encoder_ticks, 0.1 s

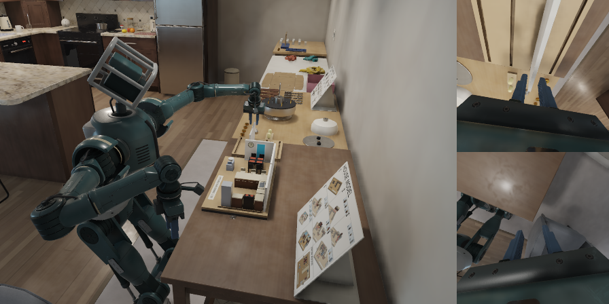R joints 109 81 -91 119 -78 104 3, 351 -357 188, 0 1 -100, 61 -79 -1, 39. L joints 111 71 -109 65 -100 92 82, 455 629 152, -1 26 -96, -100 0 1, 23. Torso joints 373. Base. Camera 669 -1097 855, -18 87 -46, 98 21 1
3284,2965,1017,3407,1161,3228,2079,39,3308,2858,808,2785,914,3094,2977,23,373,0,0,2048

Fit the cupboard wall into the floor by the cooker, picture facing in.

3284,2965,1017,3407,1160,3228,2079,39,3275,2862,805,2775,919,3055,2967,23,373,0,0,2048
